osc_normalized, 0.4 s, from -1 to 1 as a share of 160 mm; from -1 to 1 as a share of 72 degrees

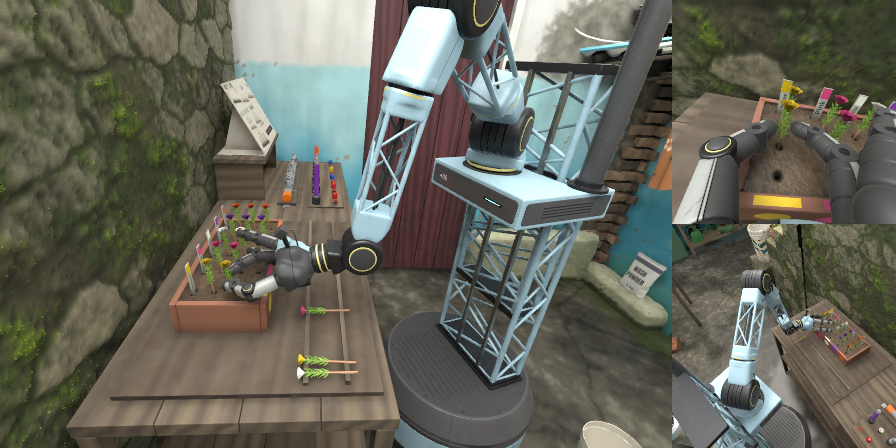R 806 127 123, 91 -31 -29, -27 -95 15, 17, tips 0 -21 176, 30 117 164, 0 19 178, -30 118 163. Camera 812 753 553, -31 -84 -44, -94 33 4

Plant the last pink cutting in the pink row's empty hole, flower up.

[-0.035, 0.012, 0.011, 0.000, 0.000, 0.000, 0.73, 0.000, -0.007, 0.000, 0.000, 0.040, -0.035, 0.000, 0.008, 0.000, 0.000, 0.038, -0.032]
